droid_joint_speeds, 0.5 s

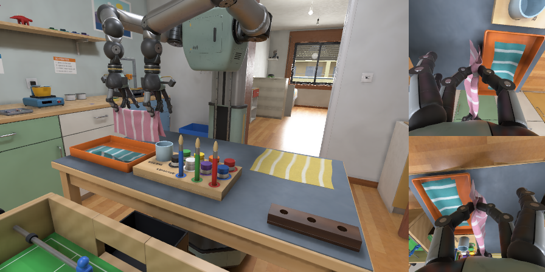R joints 104 36 -117 108 -69 5 -28, 501 -182 158, 1 1 -100, -99 -15 -1, 0, tips 0 -12 144, 23 78 145, 0 6 144, -23 89 140. L joints 99 11 -108 101 -72 5 9, 470 7 160, 1 0 -100, 99 17 1, 0, tips 0 9 146, 23 -78 145, 0 -8 147, -23 -78 145. Torso joints 793. Base. Camera 1027 662 318, -77 -56 -29, -59 80 2

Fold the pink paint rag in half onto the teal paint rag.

[-0.01, -0.07, 0.00, -0.14, 0.01, 0.04, -0.07, 1.00, 0.000, 0.000, 0.000, 0.000, 0.000, 0.000, 0.000, 0.000, 0.000, 0.000, 0.000, 0.000, 0.11, -0.04, -0.17, -0.09, 0.16, 0.12, -0.05, 1.00, 0.000, 0.000, 0.000, 0.000, 0.000, 0.000, 0.000, 0.000, 0.000, 0.000, 0.000, 0.000, -0.003, 0.000, 0.000, 0.000]
